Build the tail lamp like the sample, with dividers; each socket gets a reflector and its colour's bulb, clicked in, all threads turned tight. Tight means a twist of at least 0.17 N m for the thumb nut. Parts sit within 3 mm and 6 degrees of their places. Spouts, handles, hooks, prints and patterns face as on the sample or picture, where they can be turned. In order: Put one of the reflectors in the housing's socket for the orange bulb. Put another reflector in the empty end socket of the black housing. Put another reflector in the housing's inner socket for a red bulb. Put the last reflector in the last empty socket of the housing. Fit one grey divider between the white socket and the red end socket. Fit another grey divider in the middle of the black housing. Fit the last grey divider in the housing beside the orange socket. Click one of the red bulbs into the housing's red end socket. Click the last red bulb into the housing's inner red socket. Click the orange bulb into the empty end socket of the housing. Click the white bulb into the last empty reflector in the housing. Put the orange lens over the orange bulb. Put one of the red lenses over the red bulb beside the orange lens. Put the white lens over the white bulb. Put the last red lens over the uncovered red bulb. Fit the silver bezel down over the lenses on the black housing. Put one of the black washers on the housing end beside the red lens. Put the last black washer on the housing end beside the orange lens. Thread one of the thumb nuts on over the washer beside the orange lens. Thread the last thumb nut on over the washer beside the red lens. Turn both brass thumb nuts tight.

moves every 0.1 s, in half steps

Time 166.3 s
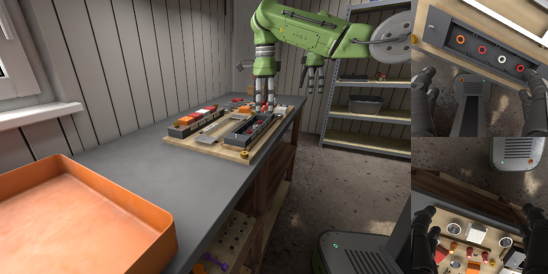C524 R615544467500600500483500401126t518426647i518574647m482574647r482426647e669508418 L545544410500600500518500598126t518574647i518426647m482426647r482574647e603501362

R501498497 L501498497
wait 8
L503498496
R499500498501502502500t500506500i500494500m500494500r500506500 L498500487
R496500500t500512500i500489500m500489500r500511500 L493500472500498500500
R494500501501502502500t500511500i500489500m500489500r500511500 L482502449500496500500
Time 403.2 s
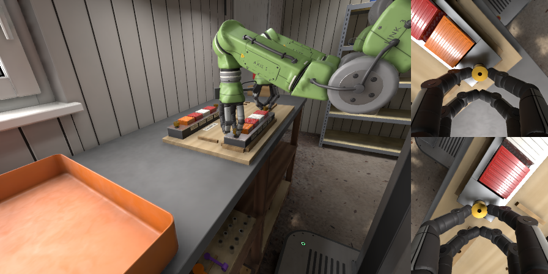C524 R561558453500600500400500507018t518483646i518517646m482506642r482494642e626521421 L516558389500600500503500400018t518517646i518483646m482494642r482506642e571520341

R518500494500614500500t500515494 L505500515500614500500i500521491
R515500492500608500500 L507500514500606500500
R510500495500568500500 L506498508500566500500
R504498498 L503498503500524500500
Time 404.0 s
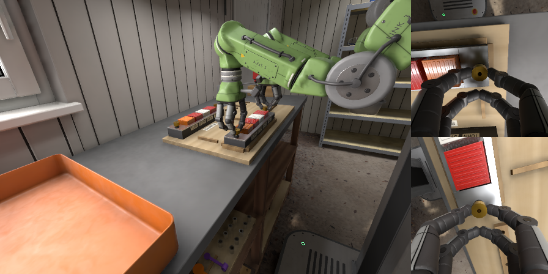C524 R564558452500600500430500571018t518483646i518517646m482506642r482494642e628522419 L517558392500600500437500423018t518517646i518483646m482494642r482506642e571518341

R499498502500482500500t500499500i500501500m500501500r500499500 L500500497500480500500t500501500i500499500m500499500r500501500
R497500503500466500500t500499500i500501500m500501500r500499500 L498500496500468500500t500501500i500499500m500499500r500501500
R493500505500434500500t500498500i500502500m500502500r500498500 L496500489500434500500t500502500i500498500m500498500r500502500
R488498505502404501500t500498500i500502500m500502500r500498500 L497500485500402500500t500502500i500498500m500498500r500502500
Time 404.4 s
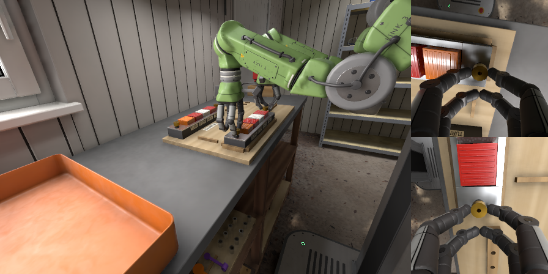C524 R563558453500600500417500555022t519481647i518519647m482507643r482492643e627522420 L516558391500600500454500411022t518519647i518481647m482492643r482507642e571519341

R486498501502388501500t500497500i500503500m500503500r500497500 L502498483500388500500t500503500i500497500m500497500r500503500
R486500498500386500500t500498499 L503498481500386500500i500498500
R485500495500386500500t500500499i500501500m500508502r500493502 L506500481500386500500t500501500i500499500m500494502r500506502
R485498493500386500500m500509503r500491503 L509500484500386500500m500492503r500508503
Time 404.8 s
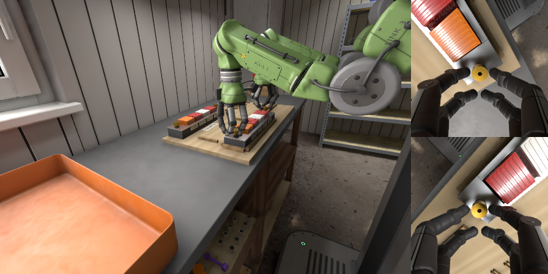C524 R559559453500600500406500466027t519478646i518521647m482511643r482489643e625520421 L516559387500600500544500410027t518522647i518478647m482489643r482511643e572521340

R486498488500384500500m500509503r500491503 L513498488500386500500m500491503r500509503
R489498488500392500500m500506502r500494502 L515498489500394500500m500493502r500507502
R495498490500434500500m500504501r500496501 L511500494500434500500r500505501
Rt500500501 L505500497500476500500m500497501r500503501
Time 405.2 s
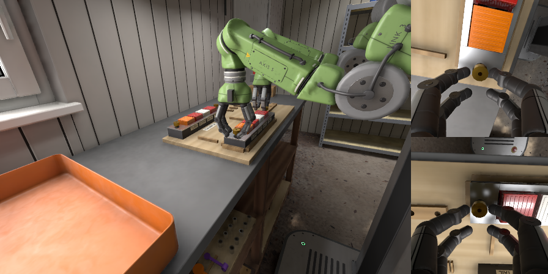C524 R557558451500600500450500414027t519479646i518521647m482520646r482481646e624518421 L518558385500600500591500459028t518522647i518478647m482481646r482519646e574522338

Rr500498501
hold
Rt500503500i500497500m500498501r500502501 Lt500497500i500503500m500502500r500498500
R503500500500502500500t500506500i500495500m500496501r500505500 L501498498500504500500t500495500i500505500m500505500r500496500
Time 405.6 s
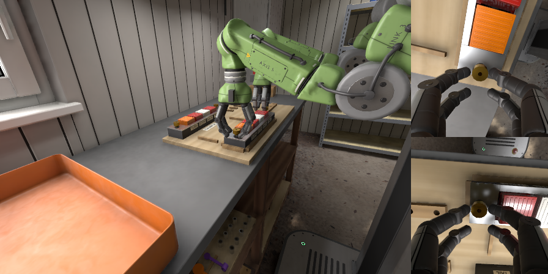C524 R557558451500600500453500412024t519480647i518520647m482520647r482479647e624518421 L518559385500600500593500463025t518521647i518479647m482480646r482520646e574522338

R503500500500506500500i500495500r500506500 L500498500500506500500t500495500i500505500r500496500
R503498500500508500500t500501500i500499500m500497500r500503500 L500500500500508500500t500495500i500505500m500505500r500496500
R503498500500508500500t500506497i500491497m500492497r500508497 L500500500500508500500t500497499i500504499m500503499r500498499
R502500501500514500500t500512495i500483493m500485493r500514494 L500500500500516500500t500491496i500512495m500510496r500490496
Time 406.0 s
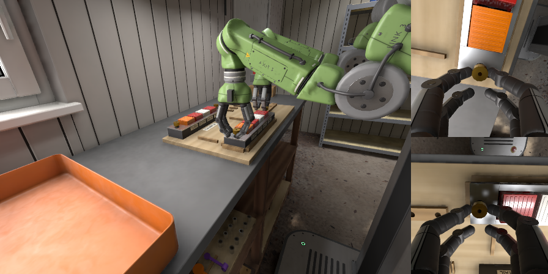C524 R557558451500600500447500415020t519483647i518518647m482514646r482486646e624518421 L518558385500600500590500457020t518518647i518482647m482485646r482516646e574522338

R503500503500530500500t500516493i500478490m500481491r500519491 L497500500500530500500t500486494i500519492m500516493r500483493
R508498507502564501500 L493498505500564500500t500484493i500522490m500517492r500482492
R513498509502596501500t500516494i500478491m500490496 L491498511500596500500t500484494i500522491m500512495r500487495
R516498509500612500500 L491498513502610501500r500491496
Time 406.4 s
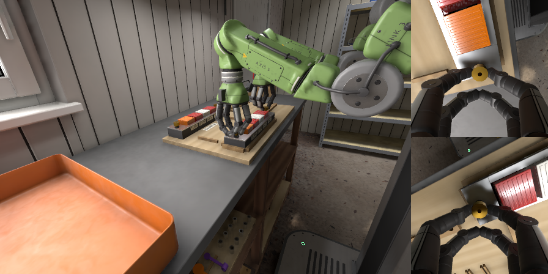C524 R559559453500600500411500455018t519483646i518517646m482506642r482494642e625520421 L516559386500600500554500416018t519517646i518483646m482494642r482506642e572521339

R519498506500614500500 L494498516502614501500i500522491
R520498501500614500500r500510496 L498498517500616500500
R518500497500614500500 L501498517500614500500
R518500494500616500500 L505498515500614500500
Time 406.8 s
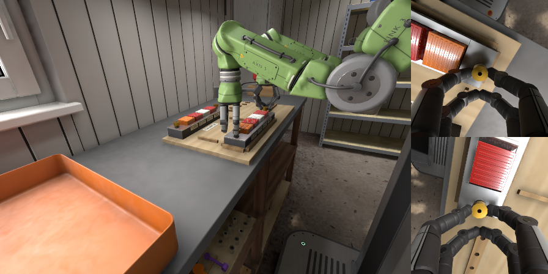C524 R562559453500600500408500539018t519484647i518517646m482506642r482494643e627522420 L516559390500600500471500404018t519517647i518483646m482494642r482506642e571519341

R515498492500606500500t500515494i500479491m500492496r500509496 L508498515500606500500
R510498495500566500500 L506500508500568500500
R504500498500524500500t500514494i500481492m500493497r500507497
Rm500494497
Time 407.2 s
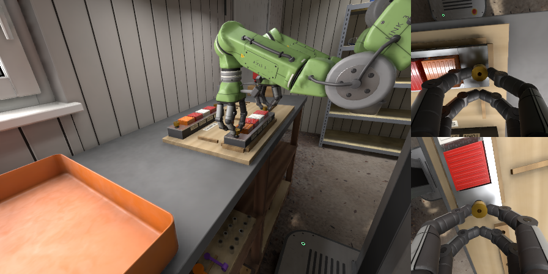C524 R564559452500600500431500572018t519483647i518517646m482506642r482494643e628523419 L517559392500600500436500424018t519517647i518483647m482494642r482506642e571518341

Rt500513495i500482493r500506497 Lt500486494i500521491m500508496r500493497
Rt500510496i500486495m500495498r500505498 Lt500489496i500516494m500506498r500494498
R502498501500494500500t500504499i500495499m500498500r500502500 L501498498500496500500t500496499i500506498m500502499r500498499
R502498501500490500500t500499500i500501500m500501500r500499500 L500498497500490500500t500501500i500499500m500499500r500500499
R499500502500480500500t500499500i500501500r500499500 L500498497500482500500t500501500i500499500m500499500r500501500
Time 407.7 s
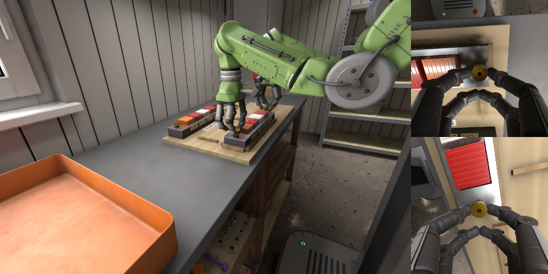C524 R564558452500600500428500570020t519482647i518518647m482507643r482493644e628522420 L516559391500600500438500421020t519518647i518482647m482494643r482507643e571518341

R497500503500466500500t500499500i500502500m500502500r500498500 L500500494502468501500t500502500i500499500m500498500r500502500
R493500505502434501500t500498500i500502500m500502500r500498500 L498500490502434501500t500502500i500499500m500498500r500502500
R490500505502402501500t500496500i500504500m500504500r500496500 L497498485500402500500t500504500i500496500m500496500r500504500
R485498503500388500500 L499498483500388500500m500497500
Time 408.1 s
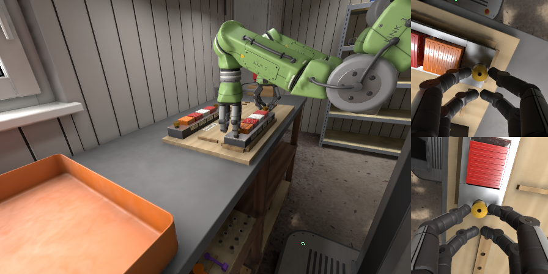C524 R563559453500600500408500539024t519480647i518520647m482509643r482491643e627522420 L516559390500600500471500404024t519520647i518480647m482492643r482509643e571519341

R483498498500386500500t500499500i500501500m500508502r500492502 L502500483500386500500t500501500i500499500m500493502r500507502
R484498494500386500500m500509503r500491503 L507500482500386500500m500492503r500508503
R485498493500386500500m500508503r500492503 L510498482500386500500m500491503r500508503
R488498490500386500500m500506502r500494502 L513498485500386500500r500506502
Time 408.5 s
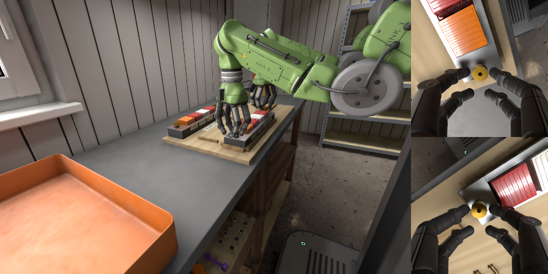C524 R558559452500600500416500446028t519478647i518522647m482518645r482482646e624520421 L516558386500600500562500422027t519522647i518478647m482483645r482517645e573521339

R492498488500394500500 L515500489500394500500m500496501r500504501
R495498490500434500500t500500499r500498500 L510500495500434500500
R500498497500476500500 L504500498500476500500
Rm500501500
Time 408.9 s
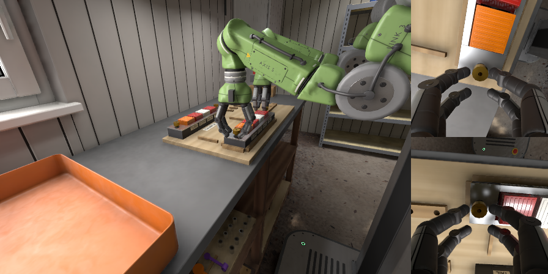C524 R557558451500600500453500412028t519478647i518522647m482521646r482479647e624518421 L518559385500600500593500462027t519522647i518478647m482480646r482521646e574522338

Lm500499500
R501500498t500502500i500497500m500498500r500503500 L501498498500502500500t500496499i500504499m500502500r500498500
R501500498500504500500t500504500i500495500m500495500r500505500 L501498498500504500500t500494499i500506499m500504500r500496500
R501498498500506500500t500504500i500495500 L501500498500506500500t500494500i500506500
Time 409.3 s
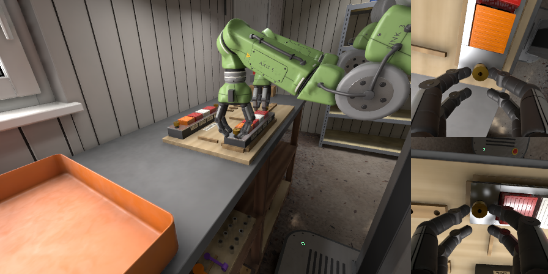C524 R557559451500600500453500412024t519480646i518520647m482520646r482481647e624518421 L518559385500600500592500462022t519519647i518481646m482481646r482519646e574522338

R503498500500508500500t500504500i500494500m500495500r500505500 L500500500500506500500t499500500i500505500m500504500r500496500
R502498501502508501500t500502499i500496498m500497499r500503499 L500498500500508500500t500499499i500501499m500501500r500499500
R503500503502516501500t500507497i500488495m500490496r500510496 L500500500500516500500t500493497i500509497m500507498r500494498
R505500504500530500500t500512495i500480491m500484493r500517493 L499500502500530500500t500486495i500516493m500514494r500486494
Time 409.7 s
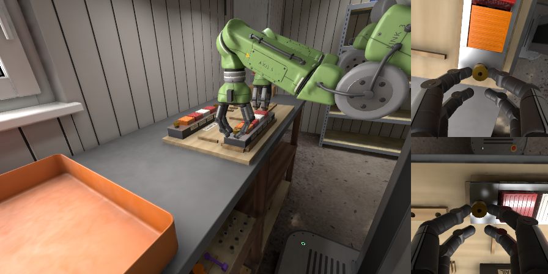C524 R557559451500600500446500416021t519482646i518518647m482514645r482487645e624519421 L518559385500600500589500455021t519519647i518482647m482484646r482516646e574522338

R508498507500564500500t500514494i500477490m500483492r500517492 L493498505500564500500t500483494i500522491m500519492r500481492
R513498509500596500500t500514495 L491498511500596500500r500486494
R516498509499610502500t500514495i500477491m500490496r500510496 L491498513500612500500t500484494i500523491
R519498506500614500500r500510496 L494498516500614500500
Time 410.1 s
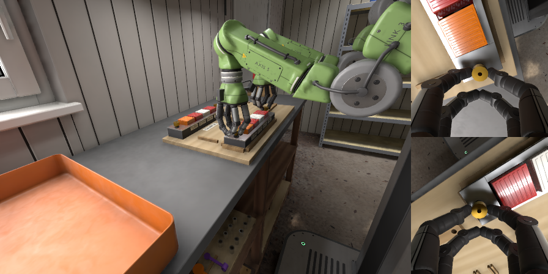C524 R559559453500600500406500465018t519483646i518517646m482506642r482495642e625520421 L516559387500600500545500411018t519517647i518483646m482494642r482506642e572521340

R520500501500616500500 L498498517500614500500i500522491
R518500497500614500500 L501498517502614501500
R518500494500614500500 L505498515502614501500
R515500492500606500500 L510498513500606500500
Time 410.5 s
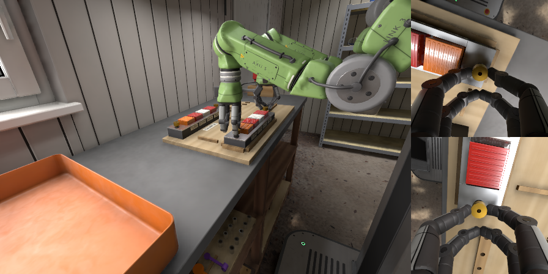C524 R563559453500600500413500548018t519483646i518517647m482506643r482495643e628522420 L516559390500600500461500408018t519517647i518483647m482495642r482506642e571519341

R511500494500566500500 L506498508500568500500
R505500497500524500500
Rt500513495i500481492m500493497r500507497
Rt500508498i500488496m500499500r500501500 L501498498500500500500
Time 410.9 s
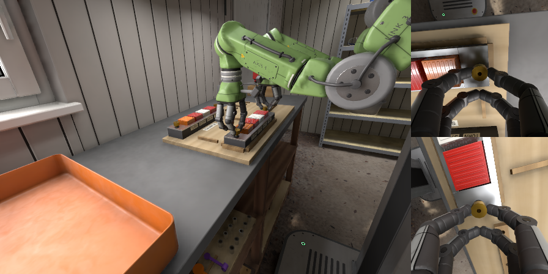C524 R564559452500600500431500572019t519482646i518517647m482506643r482494643e629523419 L517559392500600500435500424018t519517647i518483647m482495642r482506642e571518341

Rt500506498i500490497m500501501r500499501
Rm500501500r500499500
Rt500506498i500491497m500499499r500501499 L501498498500498500500t500488495i500517493m500507497r500493497
R503500500500496500500t500502499i500497499m500499499r500501499 L501498498500496500500t500496499i500506498m500502499r500498499
R502500501500490500500t500499500i500501500m500499500r500501500 L500498497500492500500t500501500i500499500m500499500r500501500
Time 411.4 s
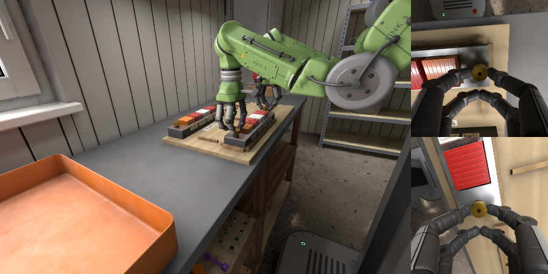C524 R564559452500600500430500571020t519482647i518518647m482507643r482493643e629523419 L517559392500600500436500423019t519517647i518482647m482494642r482506642e571518341

R499500502501482498500i500501500m500501500r500499500 L500498497500482500500t500501500i500499500m500499500r500501500
R497500503501468498500t500498500i500501500m500502500r500498500 L498500496500466500500t500502500i500499500m500498500r500502500
R493498505500434500500t500498500i500502500m500503500r500497500 L498500490500434500500t500502500i500499500m500498500r500502500
R488498505499402502500t500496500i500504500m500504501r500496501 L497500485500402500500t500504500i500497500m500497500r500504500
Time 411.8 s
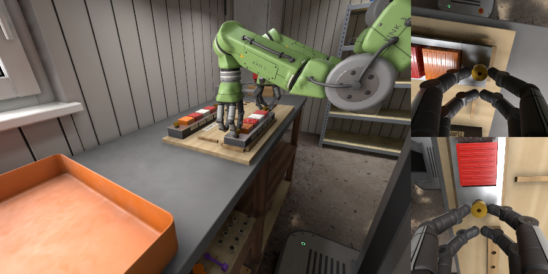C524 R563559453500600500412500548024t519479647i518520647m482509643r482492643e627522420 L516559390500600500461500408023t519520647i518480647m482492643r482508642e571519341

R485498503500388500500t500498500i500503500m500506501r500494501 L500498482500388500500m500497500r500503500
R484498500502386501500t499500500m500508502r500491502 L503498481500386500500t500501499m500493501r500505501
R484498494500386500500t500501500i500500499m500508502r500491502 L507500482500386500500m500491503r500507503
R487498491500386500500m500507502r500493502 L512500484500386500500m500491503r500508503
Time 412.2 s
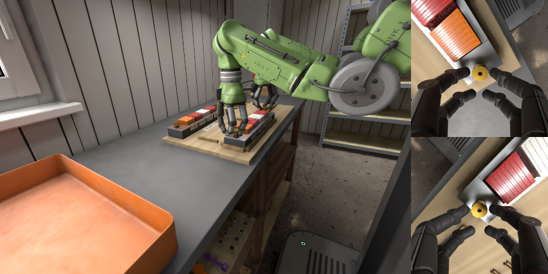C524 R559559453500600500406500466028t518478647i518522647m482517645r482483645e625520421 L516559387500600500544500410028t519522646i518478647m482486644r482514643e572521340

R486498488500386500500r500495501 L513500485500386500500i500501500m500493503r500507503
R489498488500394500500m500503501 L513498490500394500500r500505502
R495500490499432502500 L510498495500434500500
L505500497500476500500
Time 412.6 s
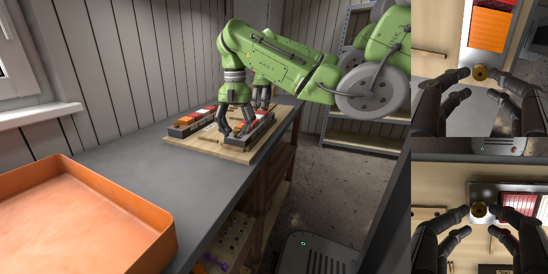C524 R557559451500600500452500412028t519478647i518522646m482521647r482479646e624519421 L518558385500600500592500461027t519522646i518478647m482479646r482521646e574522338

Lm500499500r500501500
hold
Rt500503500i500498500m500497500r500502500 Lt500498501i500504500m500503500r500497500
R503498500500502500500t500505500i500496500m500495500r500504500 L501500498500504500500t500496501i500506500m500505500r500495500
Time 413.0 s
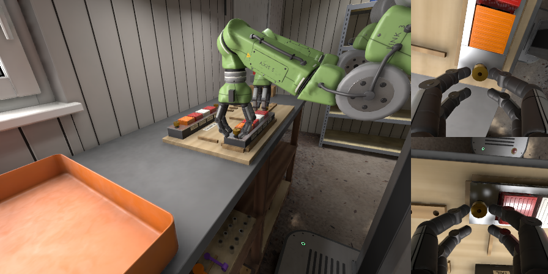C524 R557559451500600499453499412026t519479647i518521646m482520647r482479646e624519421 L518559385500600500593500462025t519521647i518480647m482480647r482520647e574522338

R503498500500506500500t500505500m500495500r500504500 L500500500500506500500
R502498501500508500500t500505500i500496500m500495500r500504500 L500498500500508500500t500494500i500501500m500505500r500495500
R502498501502508501500t500501500i500499500m500499500r500501500 L500498500500510500500t500494498i500509497m500506498r500494498
R503500500502514501500t500506497i500491497m500492497r500507497 L500500500500516500500t500489495i500517493m500513494r500487494
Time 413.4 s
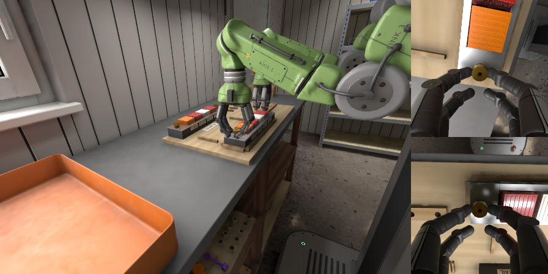C524 R557558451499600500448500414021t519482647i518520647m482516647r482483646e624519421 L518559385500600500590500457020t519518647i518482647m482485646r482515646e574522338

R504500501500530500500t500512495i500483493m500485493r500515494 L497500500500528500500t500486493i500523489m500518491r500482491
R508500507498564499500t500516493i500478491m500481491r500519492 L493498505500562500500
R513498509500596500500t500515494i500480492r500514494 L491498511500596500500t500484494i500524490m500510496r500490496
R518498507500610500500t500516494i500479492m500490496r500510496 L491498513500612500500
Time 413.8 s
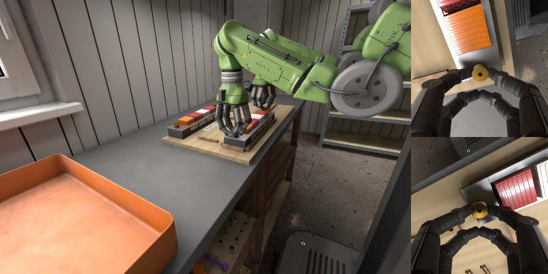C524 R558559453500600500416500446018t519483646i518517646m482505642r482493642e625520421 L517559386500600500563500422018t519517646i518484646m482494642r482506642e572521339

R517498504500614500500 L495498515502614501500
R517498502501616498500 L500498516502614501500
R518498497501616498500 L501498517500616500500
R518498494500614500500 L504498517500616500500
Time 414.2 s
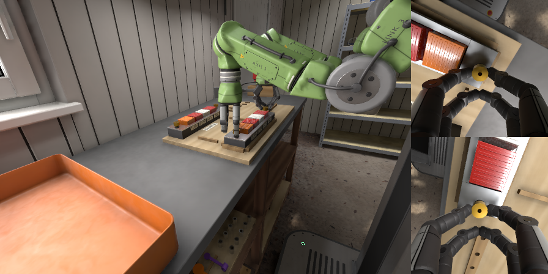C524 R563559453500600500408500539018t519483647i518517646m482505642r482493643e627522420 L516559390500600500471500404018t519517647i518483647m482494642r482506642e571520341

R515498492500606500500 L507498514500606500500
R510498495500566500500t500514494i500481492m500492496r500508496 L506498508500566500500t499485494i500522491m500509496r500491496
R504498498500524500500i500482493m500493497r500507497 L503498503500524500500
hold
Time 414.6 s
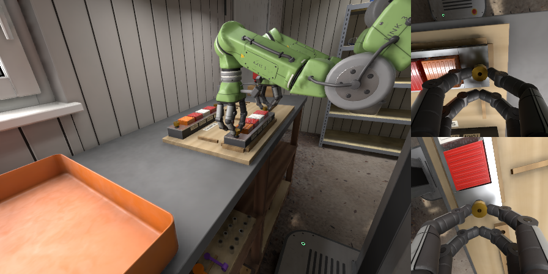C524 R564559452501600500431500572018t519483647i518517646m482505643r482493643e628523419 L517559392500600500435500424018t518517647i518483647m482494642r482506642e571518342

Lt500486494i500521491m500508496r500492496
Rt500510496i500487495m500495498r500505498 Lt500490496i500516494m500506498r500494498
R502498501500496500500t500503499i500495499m500498499r500502499 L501498498500496500500t500496499i500506498m500502499r500498499
R500498500500490500500t500499500i500501500m500501500r500499500 L500498497500490500500t500501500i500499500m500499500r500501500
R499500502500480500500t500499500m500501500r500499500 L498500496500480500500t500501500i500499500m500499500r500501500
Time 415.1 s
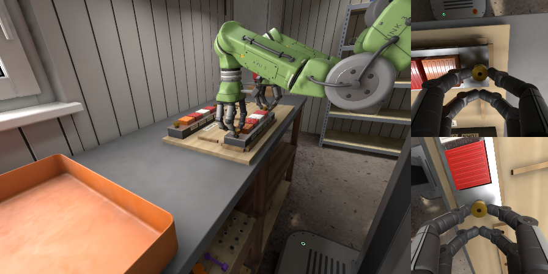C524 R564558452501600500429500571020t519482647i518518646m482505643r482493643e628523420 L517559392500600500437500422019t519518647i518482647m482494643r482506643e571518341

R497500503499466502500t500499500i500502500m500502500r500498500 L498500496500466500500t500502500i500499500m500498500r500502500
R493500505499434502500t500498500i500502500m500502500r500498500 L498498490500434500500t500502500i500498500m500498500r500502500
R488500505500404500500t500496500i500504500m500504500r500496500 L497498485500404500500t500504500i500496500m500496500r500504500
R485498503500388500500t500496499 L500500482500388500500
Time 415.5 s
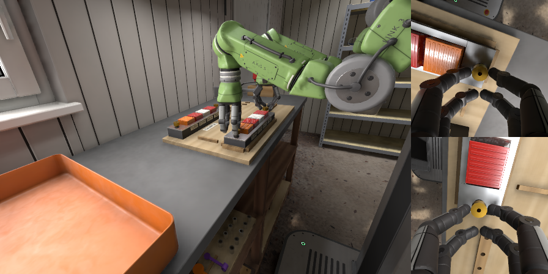C524 R562559453500600500408500539024t519480647i518520647m482508643r482490643e626522420 L516559390500600500471500404024t518520647i518480647m482491643r482509643e571520341

R484498500502386501500t500499499i500501500m500508501r500494501 L503500481500386500500t500501500i500498500m500492502r500508502
R485498495502386501500m500509502r500493502 L506498481499386502500m500491503r500509503
R487498491500384500500m500509503r500493503 L512498484500386500500m500492503r500508503
R489498488500386500500m500507502r500494502 L515500486500384500500i500501500m500494502r500506502
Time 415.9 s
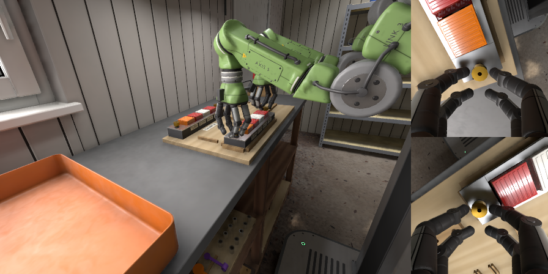C524 R559559453500600501410500456028t519478646i518522647m482516644r482484644e625520421 L516559386500600500553500415029t518522647i518477647m482483645r482517645e573522339

R490498487500394500500 L512500489500392500500i500501499
R495500490500432500500m500502501r500497501 L508498494500434500500
Rm500501501 L505498497500478500500
Lm500499500r500501500
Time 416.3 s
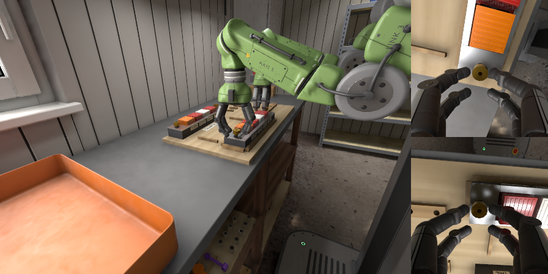C524 R557559451500600500453500412028t519478646i518522647m482521646r482479647e624519421 L518558385500600500593500462027t518522647i518478646m482479646r482521646e574523338

hold
Rt499502500i500497500m500497500r500503500 Lt500496499i500502500m500502500r500498500
R501498498500502500500t499504500i500495500m500495500r500505500 L500500500500502500500t500494499i500505500m500505500r500495500
R500498500500506500500m500495500r500505500 L500500500500506500500t500494500
R502498501500508500500t500504500i500495500m500495500r500505500 L500498500500508500500t500501500i500505500m500505500r500495500
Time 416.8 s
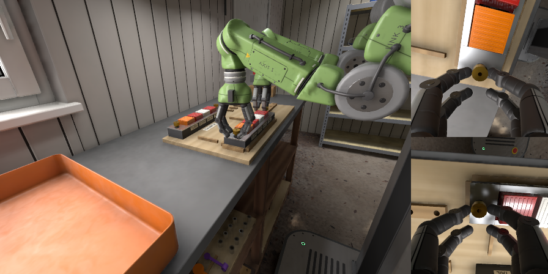C524 R557558451500600500451500413022t518481646i518519647m482518647r482482647e624519421 L518559385500600500592500460021t519519647i518481647m482482646r482518646e574522338

R502500501500508500500t500502500i500496499m500497499r500503499 L500498500500508500500t500497499i500504499m500503499r500497499
R503500503500516500500t500507498i500488496m500490496r500510496 L500500500500516500500t500491496i500512495m500510496r500490496
R505500504500530500500t500512495i500480491m500483492r500517492 L499500502500530500500t500485494i500519492m500517492r500483492
R509500505500564500500t500514494i500478490m500482492r500518492 L493498505500562500500t500485494i500521491m500517492r500483492
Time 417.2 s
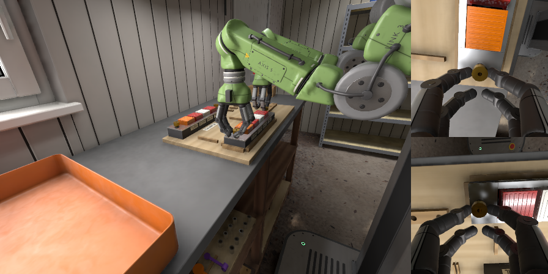C524 R557559451500600500440500420019t518483646i518518647m482508643r482492643e624519421 L518559385500600500586500448019t519518646i518482646m482492643r482508643e573522339

R513498509502596501500t500515494i500477490m500487494r500514494 L489498509500596500500t500484494i500522491m500512495r500488495
R518498507502610501500r500511495 L491498513502612501500
R517498504500614500500 L495498515502614501500i500521491
R518498500500616500500 L497498516500614500500
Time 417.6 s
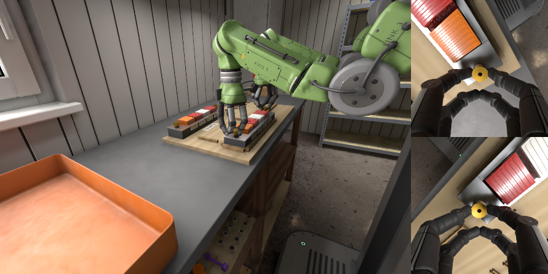C524 R560559453500600501401500486018t518483646i518517646m482506642r482494642e626521421 L516559388500600500524500403018t519517646i518483646m482494642r482506642e571521340

R518498497500614500500 L501498517500614500500
R518500494500614500500 L505498515500614500500
R515500492500606500500 L507498514502606501500
R511498494500566500500 L506498508502568501500
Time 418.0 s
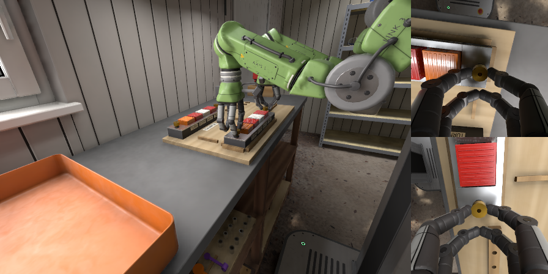C524 R564559452500600500423500564018t518483646i518517646m482506642r482494642e628523420 L516559391500600500444500417018t519517646i518483646m482494642r482506642e571519341

R505498497500524500500 L503498503500524500500
hold
hold
R500500500499494502500t500511496i500483494m500492497r500508497 L501498498500496500500t500488496i500516494m500507497r500493497
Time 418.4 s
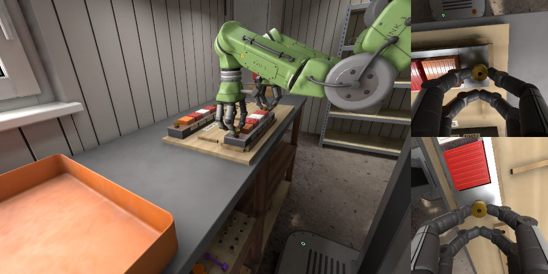C524 R564559452501600500431500572018t518483646i518517646m482506642r482494642e628523419 L517559392500600500435500424018t519517646i518483646m482494642r482506642e571519341

R500500500499490502500t500504499i500494498m500497499r500503499 L500498497500490500500t500496499i500506498m500502499r500498499
R499498502500482500500t500499500i500501500m500501500r500499500 L498500496500480500500t500501500i500499500m500499500r500501500
R497498503500466500500t500499500i500501500 L498500496500466500500t500501500i500499500m500499500r500501500
R493500505502434501500t500498500i500502500m500502500r500498500 L498500490500434500500t500502500i500499500m500498500r500502500
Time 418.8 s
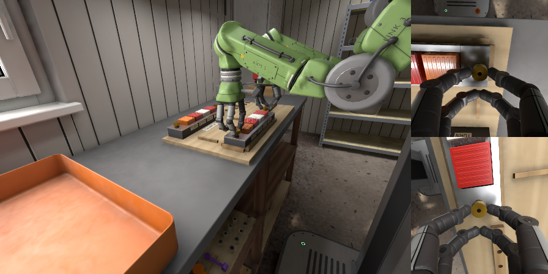C524 R563559452500600500420500561022t518481647i518519647m482507643r482493643e628522420 L516559391500600500448500415022t519519647i518481647m482493643r482507643e570519342

R488500505502402501500t500498500i500502500m500502500r500498500 L497500485500402500500t500502500i500498500m500498500r500502500
R485498503500388500500t500497500i500503500m500503500r500497500 L500498482500388500500t500503500i500497500m500497500r500503500
R484498500500386500500i500501500 L503498481500386500500
R485498495500386500500t500500499i500501500m500508502r500492502 L506498481500386500500t500501500i500499500m500492502r500507502
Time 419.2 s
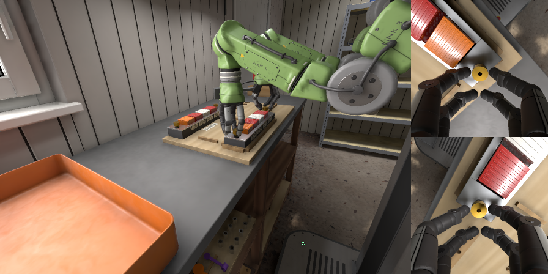C524 R560559453500600500400500497027t518478647i518521647m482509643r482491643e625521421 L516559388500600500514500401026t519522647i518479647m482491643r482509643e571521340

R487498491500386500500t500501500m500509503r500491503 L509500484500386500500m500491503r500509503
R489498488500386500500m500509503r500491503 L513500488499386502500m500491503r500509503
R489498488500392500500m500506502r500494502 L515500489499394502500m500494502r500507502
R494500492500434500500m500504501r500496501 L511498494500434500500m500496501
